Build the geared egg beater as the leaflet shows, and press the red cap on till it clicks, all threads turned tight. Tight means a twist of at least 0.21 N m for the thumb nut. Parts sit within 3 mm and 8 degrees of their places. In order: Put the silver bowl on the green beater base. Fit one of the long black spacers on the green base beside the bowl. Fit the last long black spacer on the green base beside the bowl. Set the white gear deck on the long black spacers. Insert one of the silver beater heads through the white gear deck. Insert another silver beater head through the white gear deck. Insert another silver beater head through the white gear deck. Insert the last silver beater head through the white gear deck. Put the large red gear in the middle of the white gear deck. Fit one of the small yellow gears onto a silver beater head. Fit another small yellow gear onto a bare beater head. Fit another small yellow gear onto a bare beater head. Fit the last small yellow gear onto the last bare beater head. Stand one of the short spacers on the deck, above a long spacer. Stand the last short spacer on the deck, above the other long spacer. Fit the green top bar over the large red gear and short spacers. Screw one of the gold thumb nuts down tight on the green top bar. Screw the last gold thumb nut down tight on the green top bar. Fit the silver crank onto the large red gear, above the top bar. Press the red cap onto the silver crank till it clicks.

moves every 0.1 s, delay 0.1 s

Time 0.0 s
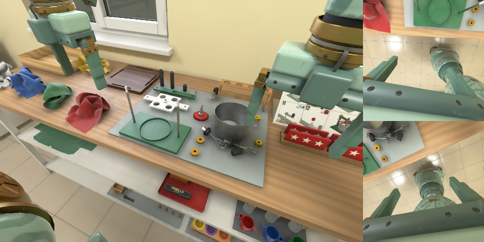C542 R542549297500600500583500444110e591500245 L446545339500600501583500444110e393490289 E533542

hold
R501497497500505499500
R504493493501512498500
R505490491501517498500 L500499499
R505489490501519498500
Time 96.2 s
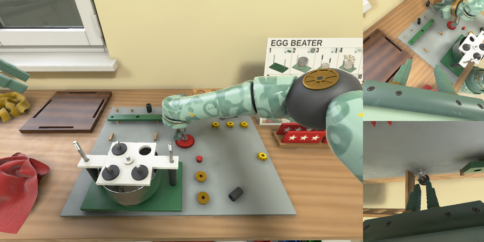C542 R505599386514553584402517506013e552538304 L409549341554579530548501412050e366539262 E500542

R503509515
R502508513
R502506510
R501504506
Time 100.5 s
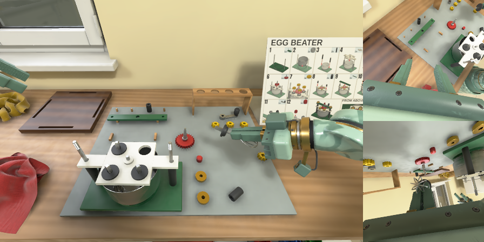C542 R533580327423546545449500414003e624520262 L409549340554579530548500412050e366539261 E500542

R508521484500493500500e507517495
R510528481500491501500e510522493
R510529482500491501500e507521493
R508530484500493500500e504517498
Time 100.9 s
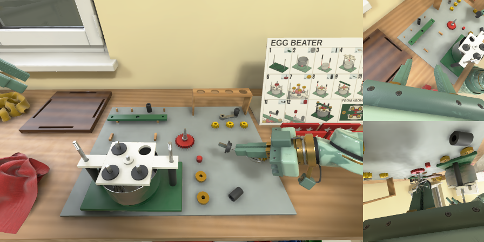C542 R537592320418545536460500408003e628529260 L409549341554579530548501412050e366539262 E500542

R505524489500495500500e500510503
R502512495e500504502
hold
hold
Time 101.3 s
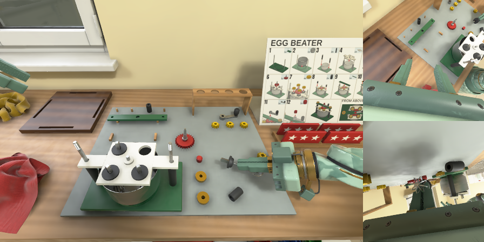C542 R538598317417545532464500407003e628532260 L409549341554579530548500412050e366539262 E500542

hold
R501505501
R502511503
R502510502
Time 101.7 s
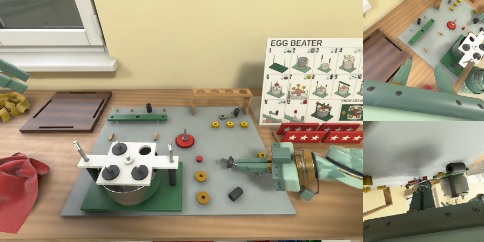C542 R538601318417545532464500407003e628533261 L409549341554579530548501412050e366539262 E500542

R501507500
R500503499500500499500
hold
hold
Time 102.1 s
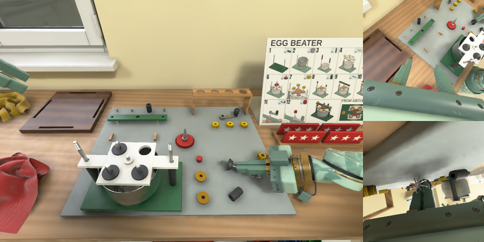C542 R539603318417546532464500407003e627534262 L409549341554579530548501412050e366539262 E500542

hold
R500500500500500500523
hold
hold
R500499499
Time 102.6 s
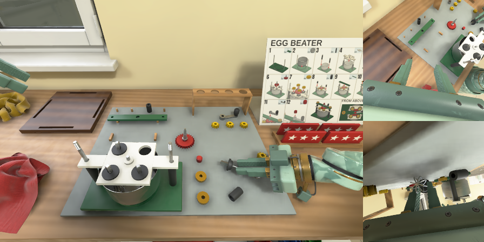C542 R539603318417546532464500407026e627534262 L409549341554579530548501412050e366539262 E500542

hold
hold
hold
R497488503502506498504
R494478506504512495500
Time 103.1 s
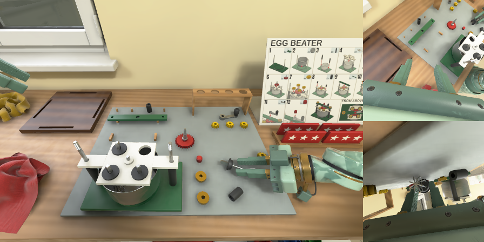C542 R539602318418546533463500407026e628534261 L409549341554579530548501412050e366539262 E500542

R494478505505511490500
R495484504505508486500e496484504
R495489504504505484500e492483510
R495492503503502483500e489482515
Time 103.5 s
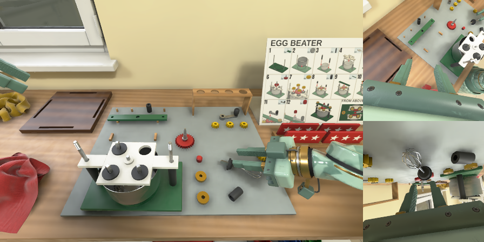C542 R536594320432555548451514414030e627528261 L409549340554579530548501412050e366539262 E500542

R495493503503500482500e486478517
R496496502503499482500e482477519
R497498502502498482500e480479519
R497498502502498482500
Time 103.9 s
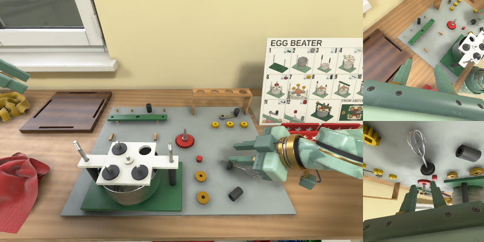C542 R534592322449569550457530415030e620519269 L409549341554579530548501412050e366539262 E500542

R497498502501498483500e475480519
R496498502501498483500e475481518
R497500502500498482500e474483518
R497499502499497482500e473484517
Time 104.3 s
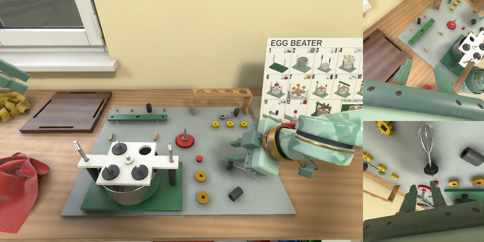C542 R533591323467580550469541414030e609510277 L409549341554579530548501412050e366539262 E500542

R497500501498498482500e471485517
R496501501497499483500e468486517
R496501501495500483500e464486516
R496501501493502484500
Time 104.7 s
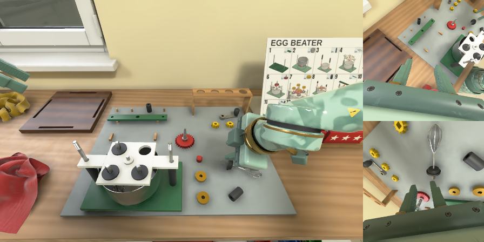C542 R531591324488588545483543411030e595504285 L409549341554579530548501412050e366539262 E500542

R496501501491504485500
R496501500490505486500
R496501500489506488500
R496501499488507490500
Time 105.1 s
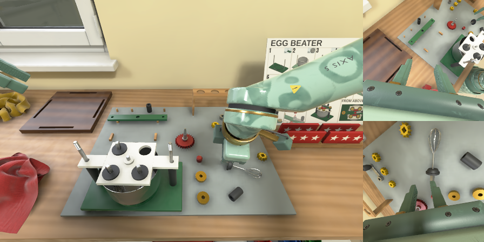C542 R530592324511594532486533407030e580500290 L409549341554579530548501412050e367539262 E500542

R496501498487507491500
R496500498487508491500
R496500498487509492500
R496500498487510493500
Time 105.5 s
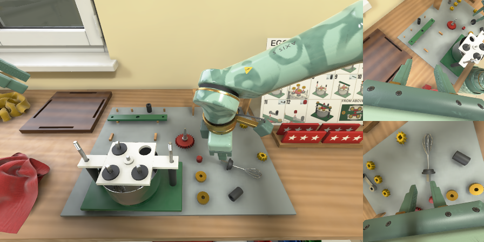C542 R528592324526596511478517404030e568502294 L409549341554579530548501412050e366539262 E500542

R496500498487511495500
R496499498488510496500
R497499498493506498500
R499499499498502499500
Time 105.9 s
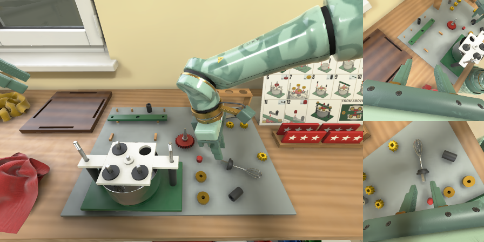C542 R526592323533594488464501407030e561506297 L409549341554579530548501412050e366539262 E500542

hold
hold
R504508499
R508517498500499500500
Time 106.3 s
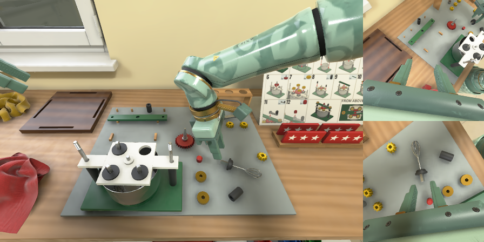C542 R526593323533594487463500407030e562507297 L409549341554579530548501412050e366539262 E500542

R509519497
R508517498
R506514498
R504512498
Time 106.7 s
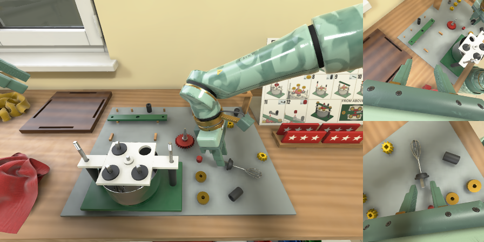C542 R529601322533594487464500407030e564511299 L409549341554579530548501412050e366539262 E500542

R503509498e505510503
R502505499e505509503
R501502499e503506502
hold
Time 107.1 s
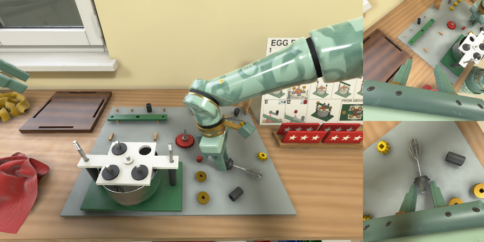C542 R530604322533593487464500407030e565514299 L409549341554579530548501412050e366539261 E500542

hold
hold
R501500499500500500470
hold
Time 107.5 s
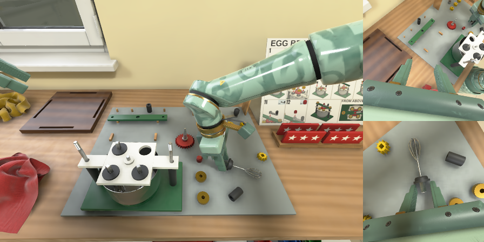C542 R530604322533593487464500407028e566514300 L409549341554579530548500412050e366539262 E500542

hold
hold
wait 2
R500490500
R499481500500500501500
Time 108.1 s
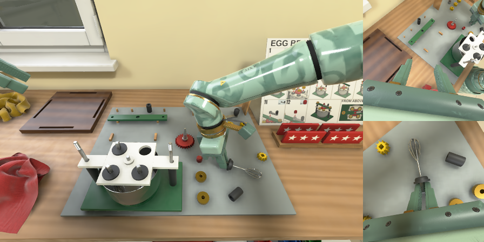C542 R531604322533593487464500407010e566513299 L409549341554579530548501412050e366539262 E500542

R496475499500498505500
R492473499501495509500
R490472499501493513500
R488472499501492515500
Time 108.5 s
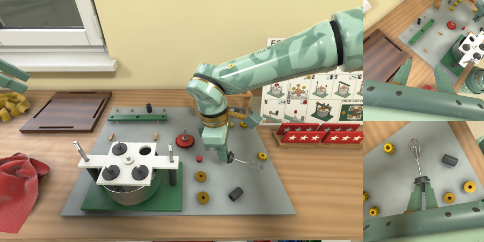C542 R528593322525596490469498405010e573507296 L409549341554579530548501412050e366539262 E500542

R487472499501492516500
R487471499501492516500
R487472499501492516500
R487472499501491516500
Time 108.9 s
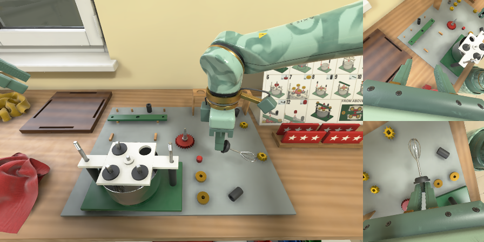C542 R522581322502600494482495402010e583505292 L409549341554578530548500412050e366539262 E500542

R486471498501491516500
R486471498501492516500
R487471498501492516500
R487471498501492516500
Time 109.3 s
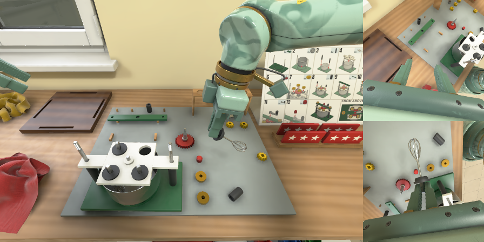C542 R516569321479598495497494400010e591506288 L409549341554579530548501412050e366539262 E500542

R486472498501492516500
R485473497500492516500
R483475497500492516500
R482477497500491516500
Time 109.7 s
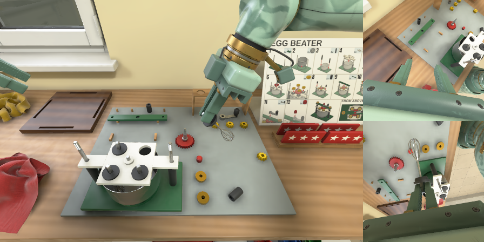C542 R510556320457590493510497401010e596510288 L409549341554579530548501412050e366539262 E500542

R480481496499491516500
R477484495498492516500e499513506
R473489494496492516500e493516510
R470494493496491516500e490521513
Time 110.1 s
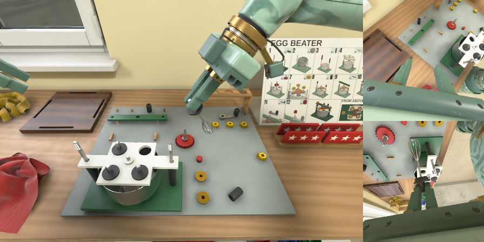C542 R500549319438577485523500403010e595516291 L409549341554579530548501412050e366539262 E500542

R469497493495491516500e487523514
R470497493494491515500
R470496493494492515500
R470497493494492515500
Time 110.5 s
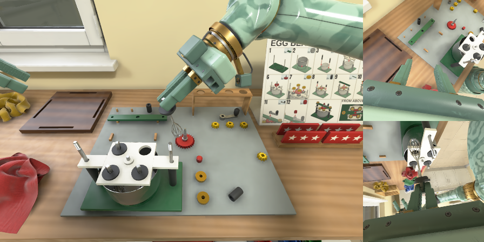C542 R487547317426560470537499407010e588526297 L409549341554579530548501412050e366539262 E500542

R473503494495492514500
R478508495495494511500
R487506496497497507500
hold
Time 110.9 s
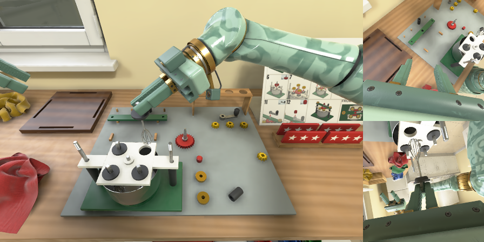C542 R476549314420543458547500411010e581536301 L409549341554579530548501412050e367539262 E500542

hold
R501500500
R501501500
R501506501500498499500
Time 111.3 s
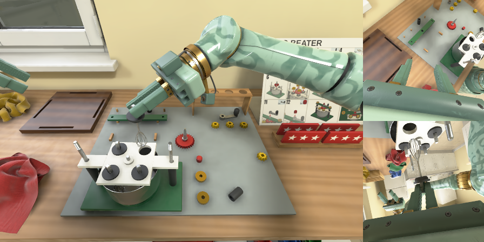C542 R476549314420542458547501412010e581536301 L409549341554579530548501412050e366539262 E500542

R502511501
R502511501
R501510500
R500515499
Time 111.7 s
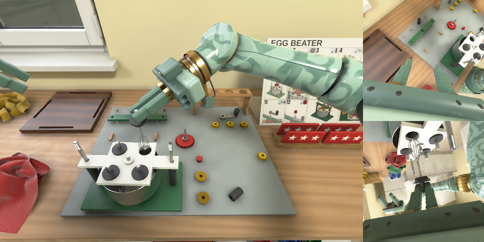C542 R477554315421543457548500412010e581539301 L409549341554579530548501412050e366539262 E500542

R500524499
R501532500
R501535500
R500532500
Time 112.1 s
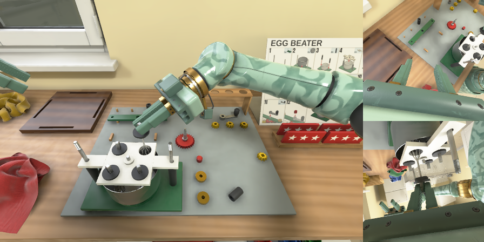C542 R477565315421543456548500412010e581546301 L409549341554579530548501412050e366539262 E500542

R500526499e499511499
R500518499e499506500
R500510500
R500504500
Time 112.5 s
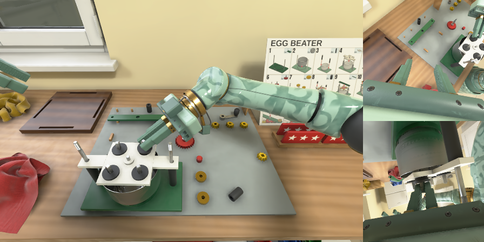C542 R477576315421543456548500412010e581550300 L409549341554579530548501412050e366539262 E500542

hold
hold
hold
R501500499500500500517
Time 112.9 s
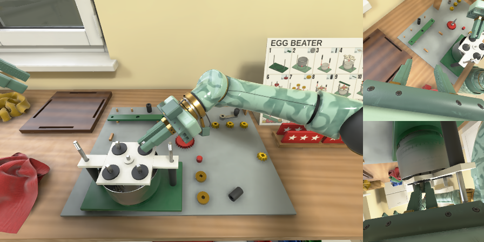C542 R477576315421543456548500412010e581550300 L409549341554579530548501412050e366539262 E500542

hold
hold
hold
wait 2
R511493507501500499500
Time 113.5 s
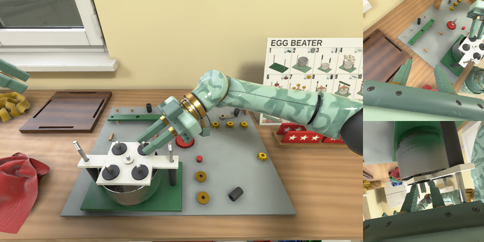C542 R477576315421543457548500412027e581550300 L409549341554579530548501412050e366539262 E500542

R521487514501502498508
R523486518502507494500
R519489518504510490500
R515491518505512488500
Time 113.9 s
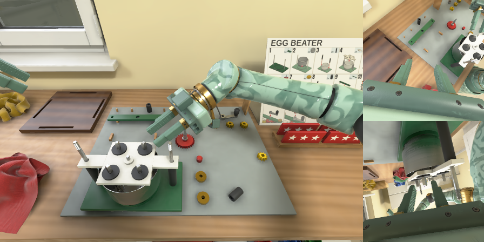C542 R485572321421549463542499409035e587543299 L409549341554579530548501412050e366539262 E500542

R515493518505512488500
R515495518504512488500
R516497519504513487500
R516501518503512487500
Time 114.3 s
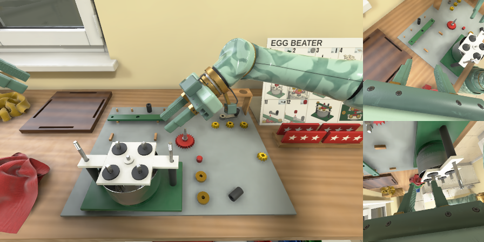C542 R491569329426564481524499403035e590532297 L409549341554579530548501412050e366539262 E500542

R515505517502512487500
R514510515501512487500
R514514514501512487500
R513517513501512487500
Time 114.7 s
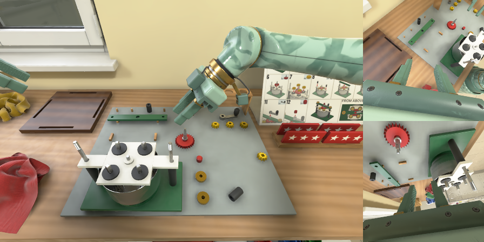C542 R498572336438578495506498400035e590525296 L409549341554579530548501412050e366539262 E500542

R512517512500512487500e492484499
R513518512500512487500
R513519511500512487500
R513520511500513487500
